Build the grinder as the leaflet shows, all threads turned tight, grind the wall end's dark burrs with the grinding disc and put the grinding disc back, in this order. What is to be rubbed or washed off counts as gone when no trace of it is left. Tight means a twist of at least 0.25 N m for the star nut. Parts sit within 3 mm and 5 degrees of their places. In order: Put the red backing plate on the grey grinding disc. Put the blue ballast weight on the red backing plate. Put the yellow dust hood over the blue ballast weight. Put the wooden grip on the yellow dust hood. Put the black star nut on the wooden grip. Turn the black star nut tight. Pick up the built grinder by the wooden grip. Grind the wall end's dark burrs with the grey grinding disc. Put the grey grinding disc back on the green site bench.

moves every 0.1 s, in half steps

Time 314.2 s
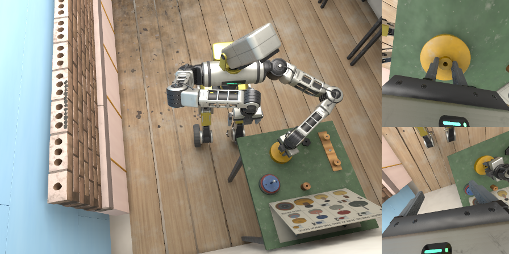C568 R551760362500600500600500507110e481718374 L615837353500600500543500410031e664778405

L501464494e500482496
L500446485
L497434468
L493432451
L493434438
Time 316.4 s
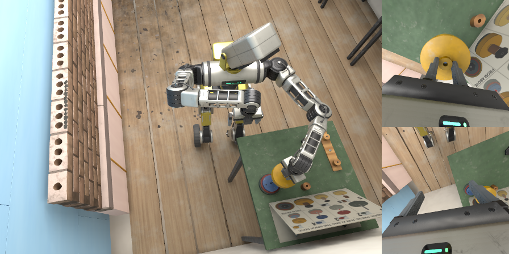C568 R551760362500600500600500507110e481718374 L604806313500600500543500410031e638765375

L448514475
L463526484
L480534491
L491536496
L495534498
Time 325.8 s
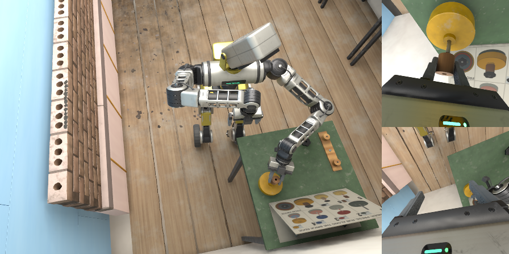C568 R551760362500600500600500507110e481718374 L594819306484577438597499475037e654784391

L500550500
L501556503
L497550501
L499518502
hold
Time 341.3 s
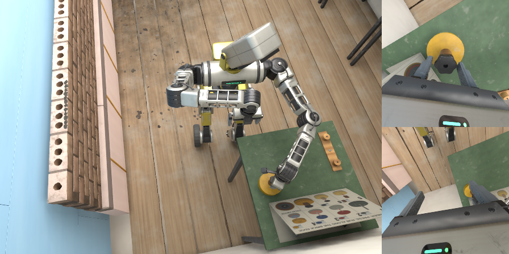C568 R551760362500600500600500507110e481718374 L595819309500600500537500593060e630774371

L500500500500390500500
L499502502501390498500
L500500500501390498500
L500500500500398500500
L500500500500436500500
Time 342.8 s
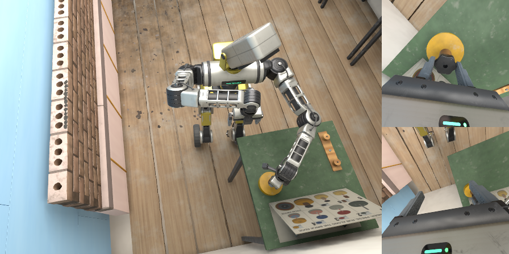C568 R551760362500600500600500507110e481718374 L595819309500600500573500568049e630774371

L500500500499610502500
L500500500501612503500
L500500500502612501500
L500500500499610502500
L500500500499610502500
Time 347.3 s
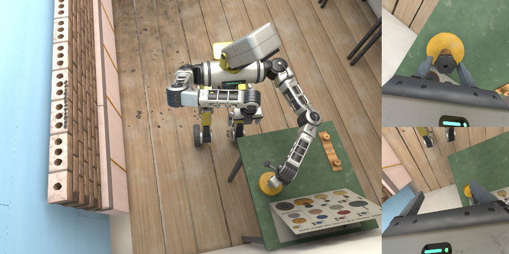C568 R551760362500600500600500507110e481718374 L595820309499600500577500563060e630773371

L500500500500390500500
L500500500500390500500
L502500501501390498500
L500502500501390498500
L500502500500390500500
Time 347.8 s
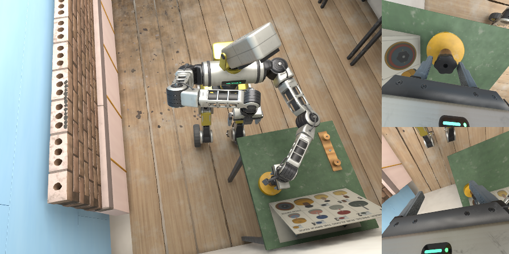C568 R551760362500600500600500507110e481718374 L595820309500600500476500597060e630775371

L500500500500398500500
L500498500500436500500
L500500500500484500460
L500500500500542500460
L500500500500588500460
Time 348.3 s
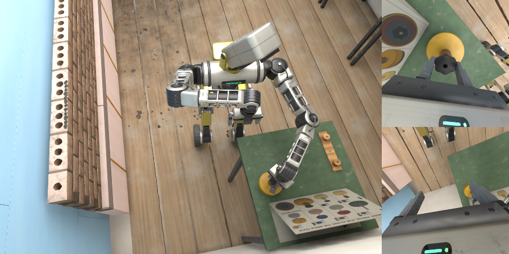C568 R551760362500600500600500507110e481718374 L595820309500600500443500582048e629776371

L500500500500606500490
L500500500500610500490
L500500500500610500490
L500500500499610502500
L500500500499610502500
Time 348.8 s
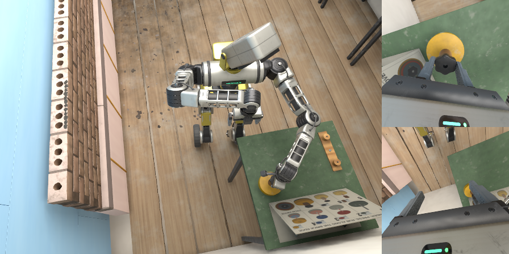C568 R551760362500600500600500507110e481718374 L595820309500600500540500592048e630774371

L500500500500612500500
L500500500500612500500
L500500500499610502500
L500500500499610502500
L500500500499610502500
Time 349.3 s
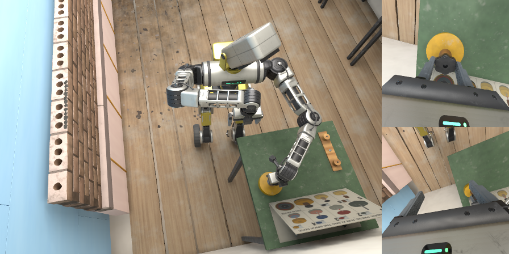C568 R551760362500600500600500507110e481718374 L595820309500600500599500513048e631773371

L500500500499610502500
L500500500499610502500
L500500500501610503500
L500500500501610503500
L500500500501610503500
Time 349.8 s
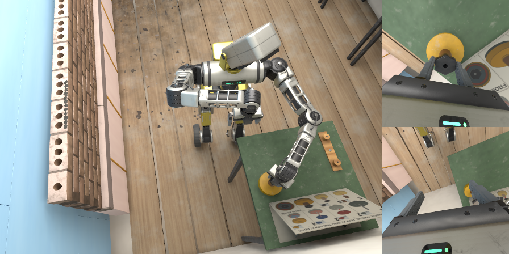C568 R551760362500600500600500507110e481718374 L595820309500600500562500422048e631772371

L500500500501610503500
L500500500502610501500
L500500500502612501500
L500500500502612501500
L500500500502610501500
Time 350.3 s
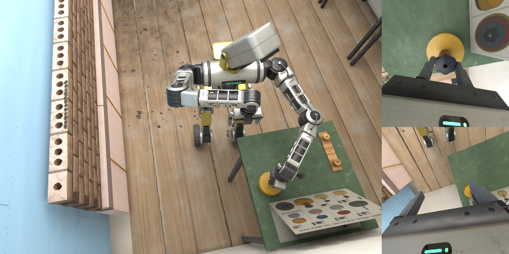C568 R551760362500600500600500507110e481718374 L595820309500600500464500407048e631771371

L500500500502610501500
L500500500502610501500
L500500500500610500500
L500500500500610500500
L500500500500610500500
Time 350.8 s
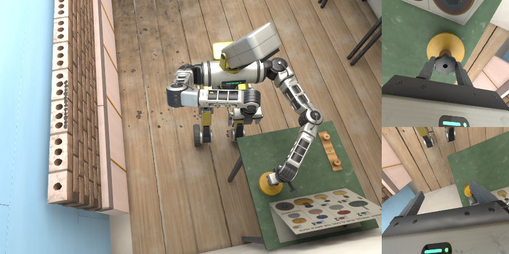C568 R551760362500600500600500507110e481718374 L595820309500600501402500482048e631770371

L500500500500604500500
L500500500500566500500
hold
hold
hold
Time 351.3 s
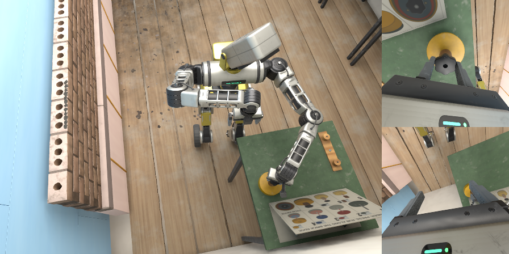C568 R551760362500600500600500507110e481718374 L595820309500600500405500531048e631769371

L500500500500454500512
L500500500500408500500
L500500500500392500500
L500500500500390500500
L500500500500390500500
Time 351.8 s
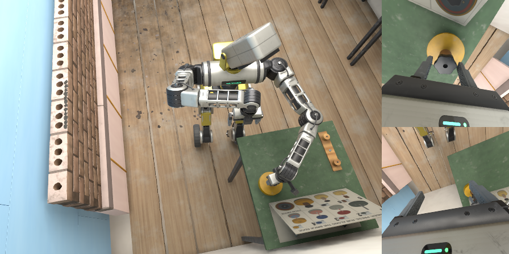C568 R551760362500600500600500507110e481718374 L595820309500600501405500469060e631770371

L500500500500390500500
L500500500501390498500
L500500500501390498500
L500500500500390500500
L500500500500390500500
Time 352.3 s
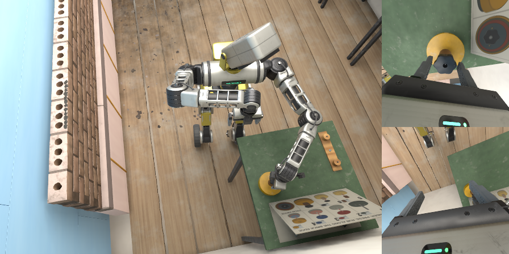C568 R551760362500600500600500507110e481718374 L595820309500600501488501401060e631771371

L500500500500390500500
L500500500500390500500
L500500500501390498500
L500500500501390498500
L500500500498390499500
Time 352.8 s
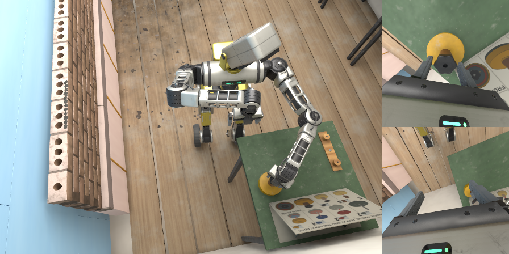C568 R551760362500600500600500507110e481718374 L595820309499600501579501439060e630772371

L500500500498390499500
L500500500500390500500
L500500500500390500500
L500500500501390498500
L500500500501390498500
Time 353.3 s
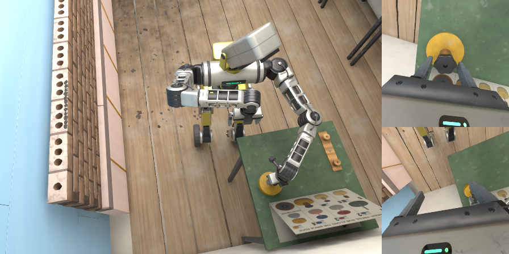C568 R551760362500600500600500507110e481718374 L595820309500600500596501527060e631773371

L500500500500390500500
L500500500500390500500
L500500500500390500500e497514501
L500502500500390500500
L500502500501390498500
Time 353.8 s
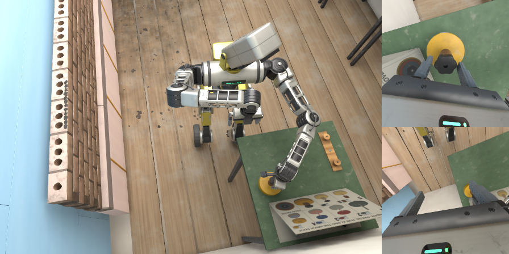C568 R551760362500600500600500507110e481718374 L595820309500600500517500599060e630775371

L500500500501390498500
L500500500500390500500
L500500500500398500500
L500500500500436500500
L500500500500484500460
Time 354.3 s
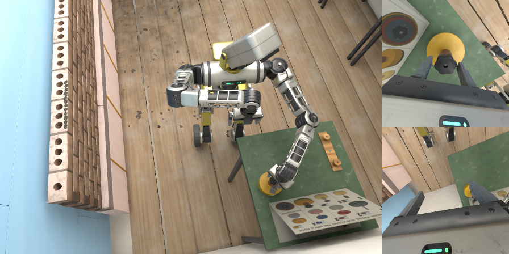C568 R551760362500600500600500507110e481718374 L595820309500600500434500575060e629776371

L500500500500542500460
L500500500500588500460
L500500500500606500490
L500500500500610500490
L500500500500610500490
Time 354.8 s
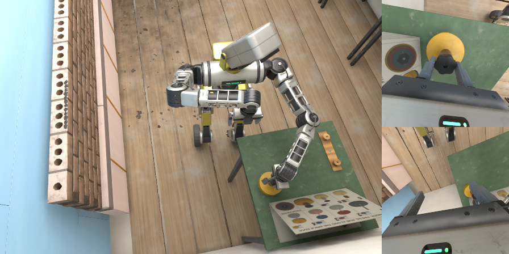C568 R551760362500600500600500507110e481718374 L595820309500600500490500599048e630775371

L500500500499610502500
L500500500499610502500
L500500500499610502500
L500500500499610502500
L500500500499610502500
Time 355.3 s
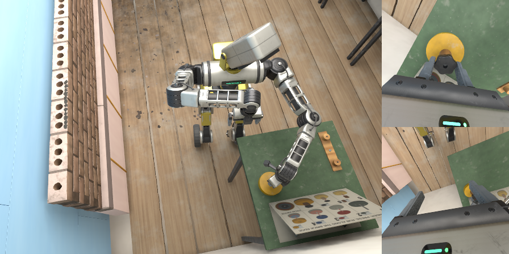C568 R551760362500600500600500507110e481718374 L595820309500600500586500552048e631774371

L500500500501612503500
L500500500501612503500
L500500500501610503500
L500500500501610503500
L500500500501610503500
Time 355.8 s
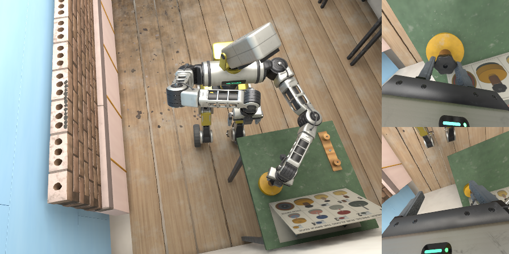C568 R551760362500600500600500507110e481718374 L595820309500600500588500453048e631772371

L500500500501610503500
L500500500501610503500
L500500500502610501500
L500500500502610501500
L500500500502610501500
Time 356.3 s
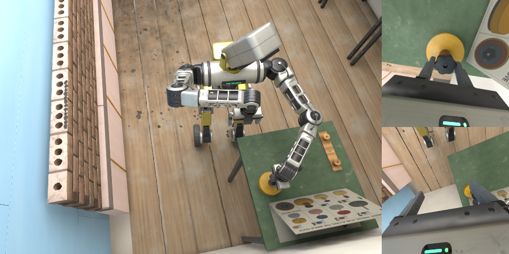C568 R551760362500600500600500507110e481718374 L595820309500600500515500401048e631771372

L500500500502610501500
L500500500502610501500
L500500500503610499500
L500500500503610499500
L500500500501612498500
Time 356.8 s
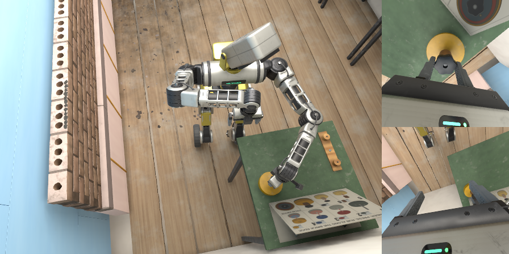C568 R551760362500600500600500507110e481718374 L595820309499600500417500444048e631770371

L500500500500612500500
L500500500500610500500
L500500500500602500500
L500500500500564500500
L500500500500524500500
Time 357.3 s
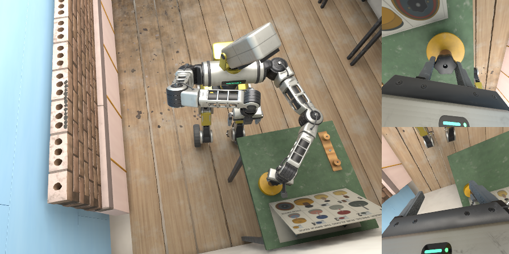C568 R551760362500600500600500507110e481718374 L595820309500600500404500527048e631770371

hold
hold
L500500500500456500512
L500500500501412498500
L500500500501394498500
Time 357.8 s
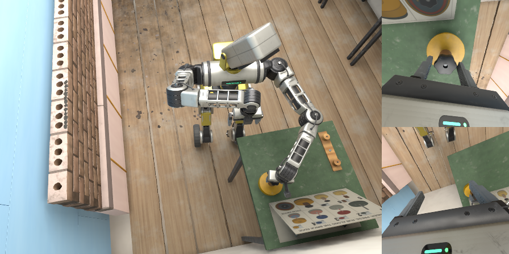C568 R551760362500600500600500507110e481718374 L595820309500600501400500500060e631770371

L500500500500394500500
L500500500500394500500
L500500500500394500500
L500500500500394500500
L502500501501394498500
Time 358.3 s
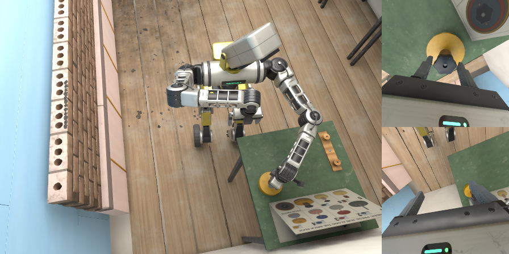C568 R551760362500600500600500507110e481718374 L595820309499600501445501416060e631771371

L500500500501394498500
L498500499498394499500
L500500500498394499500
L502500501500394500500
L500500500500394500500
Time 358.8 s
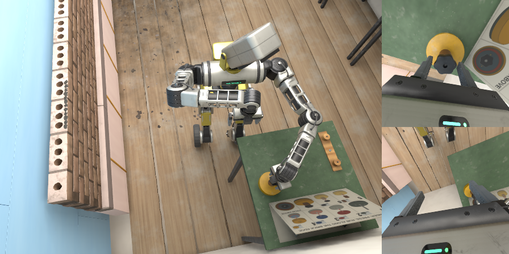C568 R551760362500600500600500507110e481718374 L595820309499600500540501408060e631771371

L500500500500394500500
L499500502501394498500
L500500500501394498500
L498500499500394500500
L500500500500402500500
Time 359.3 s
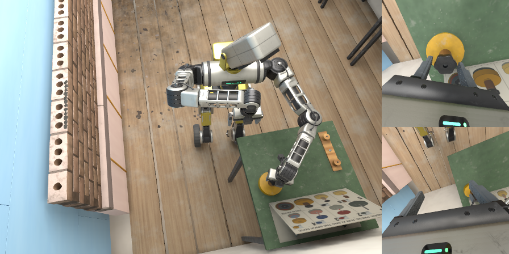C568 R551760362500600500600500507110e481718374 L595820309499600500599501484060e631772371

L500500500500438500500
L500500500500478500460
L500502500500496500460
L500504500500500500460
L500510500500500500490
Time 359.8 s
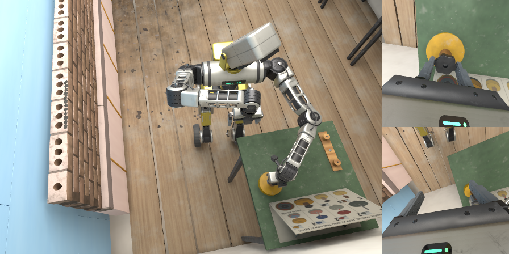C568 R551760362500600500600500507110e481718374 L595820309499600500599501512049e631773371

L500514500500502500490
L500516500500502500490
L500518500500508500500
L500518500500544500500
L500518500502584501500
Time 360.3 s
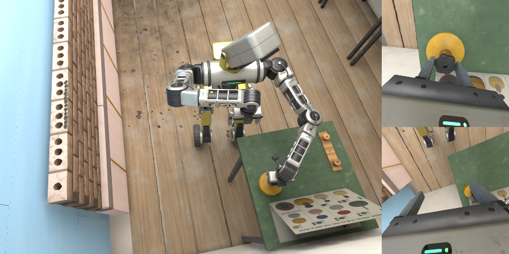C568 R551760362500600500600500507110e481718374 L595820309499600499600501506049e631773372

L500518500502604501500
L500518500500608500500
L500518500500608500500
L500518500502608501500
L500518500503608499500
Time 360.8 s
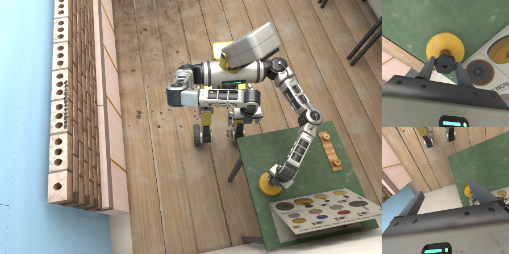C568 R551760362500600500600500507110e481718374 L595821309499600500563500422049e631772371

L500518500503608499500
L500518500502608501500
L500518500502608501500
L500518500502610501500
L500518500502610501500
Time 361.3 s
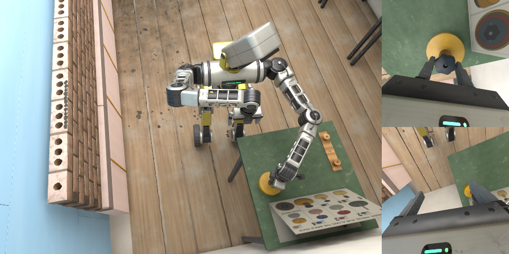C568 R551760362500600500600500507110e481718374 L595821309500600500460500408049e631771371

L500516500500608500500
L500516500500608500500
L500516500502608501500
L500516500502608501500
L500516500502610501500
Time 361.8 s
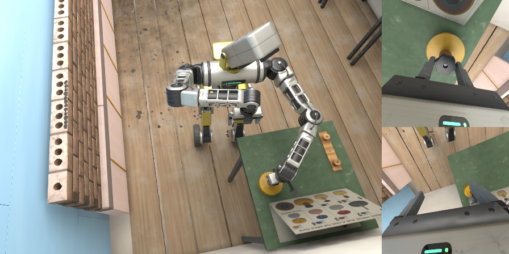C568 R551760362500600500600500507110e481718374 L595821309500600500402500482050e631770371

L500514500500604500500
L500510500501568498500
hold
hold
hold
hold
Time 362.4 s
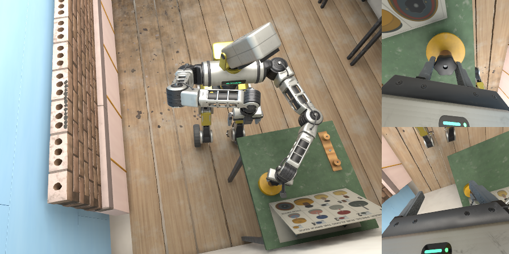C568 R551760362500600500600500507110e481718374 L595822309500600500404500530048e631770371

R501502492499504497500
R503506484498512495500
R505512474495520491500e491514490
R507516464494528489500e487520485
R509518451492536483500e483524484
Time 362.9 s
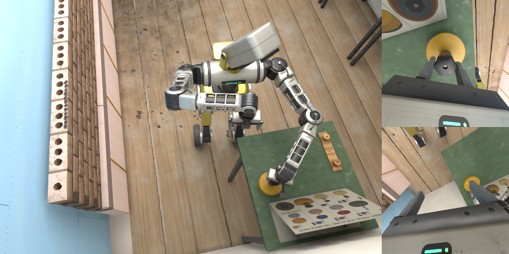C568 R552762356507600496599492490110e479721372 L595822309500600500405500530048e631770371

R509520441491542481500e479528482
R508524433491548476500e476534481
R505526424491556472500e471540481
R503528418492560468500e469544482
R501530413494564464500e469548482
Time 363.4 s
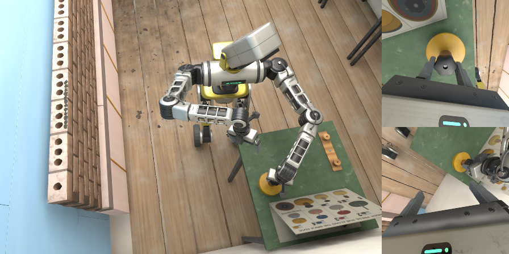C568 R554769336526594480577467445110e472730367 L595822309500600500405500530048e631770371

R497532409495566463500e466552483
R491532406495568458500e463556486
R485532406496568455500e461558489
R480534408498566451500e461558494
R475534412499564449500e459556499
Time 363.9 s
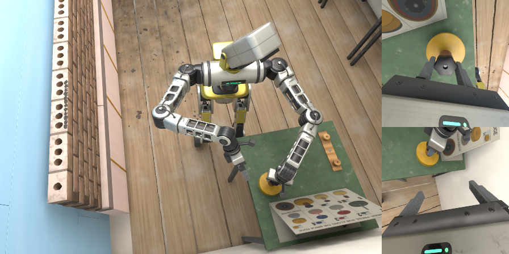C568 R550778311542579455512446416110e463745364 L595822309500600500405500530048e631770371

R470534419501560448500e460558502
R465534425501556448500e461560504
R463534435503550449500
R461532445503544449500
R461532454502538451500
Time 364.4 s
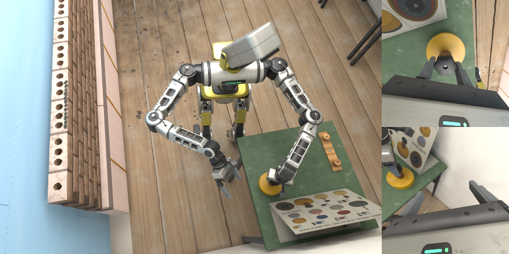C568 R540787293549558435449459425110e452761365 L595822309500600500405500530048e631770371

R463532464502534455500e469546515
R466532472505528459500e472540518
R468530479506522461500e471536520
R471528487505518465500e477532518
R476526494504514471500e479528517
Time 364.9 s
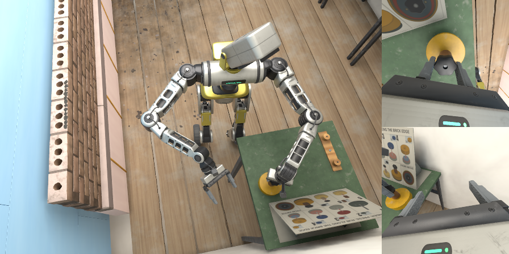C568 R532794288552544426424483437110e445772370 L595822309500600500405500530048e631770371

R480522496504510476500e482522516
R484518497503508479500e485516513
R487514499503506484500
R491512500502502490500
R496506500502502495500
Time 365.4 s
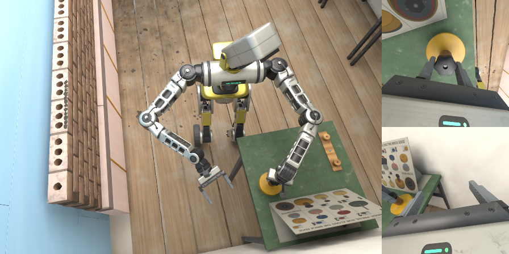C568 R528798287554537424419499442110e441776373 L595822309500600500405500530048e631770371

hold
R501500498500500500500
hold
hold
L502508501500502500524
hold
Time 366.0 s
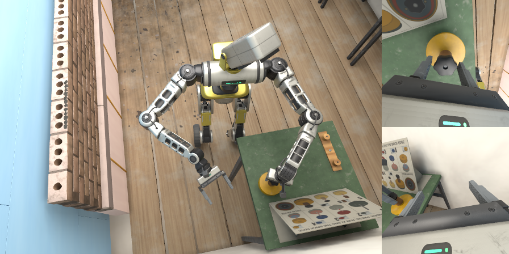C568 R528799287554537424418500442110e441777373 L595822309500600500405500530062e631770371

L500506500
L498500499500502500500
L500496500
L502482501
R504502502 L501464503
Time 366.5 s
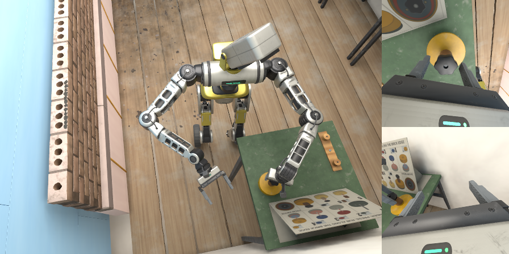C568 R528799287554537424418500442110e441777373 L596820309500600500405500531072e631770371

R511504505500496500500 L503436503
R521508512500490500500 L508414506
R542518523500486500500 L517402512
R562528532500482500500e518512488 L522402519500498500500
R575534538500482500500e527518484 L532408527500490500500
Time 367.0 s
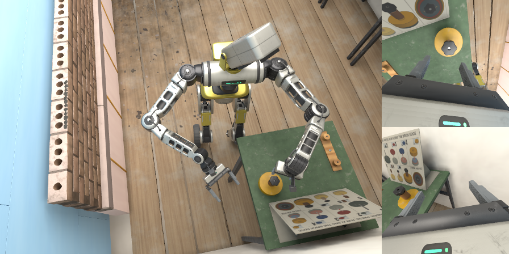C568 R539803293562537431426500433110e444778371 L599796312500600500405500530072e634759373

R579534539500484500465e534528482 L540420533501484498500e531450525
R582536543500486500500e538536484 L546436538501474498500e539448535
R580534542500488500500e541536486 L551452542502468501500e546462540
R580536542500488500500e545538487 L556470547502464501500e551478547
R579536539500488500500e547536488 L559484550500462500500e556482551
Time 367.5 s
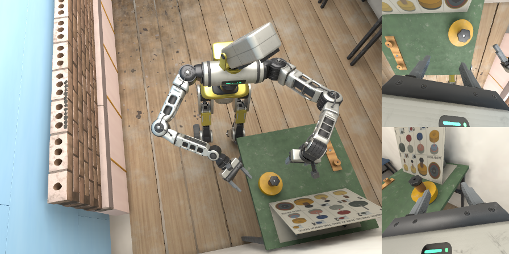C568 R561813304570537439435500424075e455787367 L613783324501600500400501503072e645749383

R578536541500486500500e550538491 L562496552500462500500e556494556
R578534541500486500500e552546497 L564506553502464501500e554506557
R576534540500484500500 L563516554502464501500
R569530537500484500500 L563522554500464500500
R550522526500486500500e533520499 L562526552500464500500
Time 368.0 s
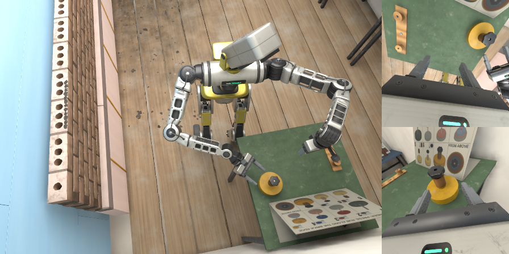C568 R580822315578537450446500416075e468797365 L630786338500600500405500468072e660751399

R528514517500490500500e519514502 L559532548502462501500
R512506508 L554534546503462499500
L551534542501464498500
L545532537500464500500
L538530532500464500500
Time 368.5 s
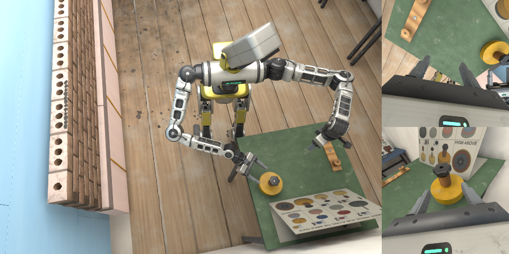C568 R583823316580537452449500414075e471799366 L643794349500600500420500440072e668757414

L530524526500464500500
L524520519500468500500
L514514513500476500500
L508508508500486500500
L504502502500494500500
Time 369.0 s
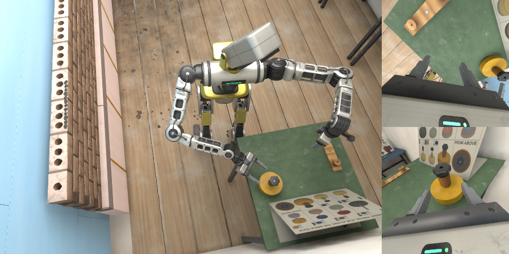C568 R583823316580537452449500414075e471799366 L649799354500600500438500422072e671760421

hold
hold
R501500498
R509502495500498500500
R520506489
R538514479
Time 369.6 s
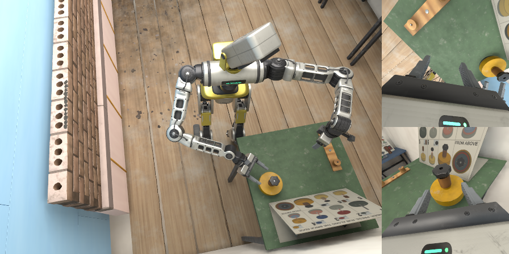C568 R585823315580537453449500414075e473798365 L649799354500600500438500422072e671760421

R552520471
R558520467
R557518466
R551518468
R544516474
